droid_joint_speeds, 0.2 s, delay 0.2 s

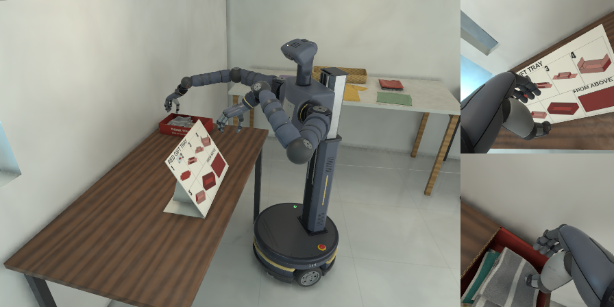R joints 95 60 -101 61 69 -54 44, 663 -564 912, 3 -2 -100, 83 -55 4, 45, tips 15 17 124, 21 77 125, 4 77 125, -12 77 122, -28 80 110. L joints 90 54 -54 130 73 -95 57, 460 171 1096, 13 -3 -99, -97 22 -14, 52, tips 15 -13 124, 21 -80 125, 4 -80 125, -13 -80 122, -28 -82 110. Torso joints 617. Base. Camera 753 1400 1703, -20 -84 -50, -97 24 -1

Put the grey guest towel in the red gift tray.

[0.26, 0.31, -0.06, 0.67, -0.17, -0.29, 0.28, 0.46, 0.000, 0.000, 0.000, 0.000, 0.000, 0.000, 0.000, 0.000, 0.000, 0.000, 0.000, 0.000, 0.000, 0.000, 0.000, 0.00, 0.00, 0.00, 0.00, 0.00, 0.00, 0.00, 0.46, 0.000, 0.000, 0.000, 0.000, 0.000, 0.000, 0.000, 0.000, 0.000, 0.000, 0.000, 0.000, 0.000, 0.000, 0.000, -0.001, 0.000, 0.000, 0.00]
